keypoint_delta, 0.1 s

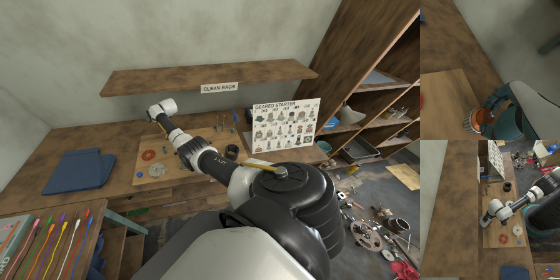R -280 596 622, 0 100 0, -69 0 73, 21, tips 15 28 124, 24 65 126, 6 64 125, -10 40 65, -21 39 59. Base. Head -44 49. Camera 724, 0 75 66, 100 0 0

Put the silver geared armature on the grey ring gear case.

R500498500489499512512500487t504533486i497482493m499484492r500500498l501500498 B500500500 E501500
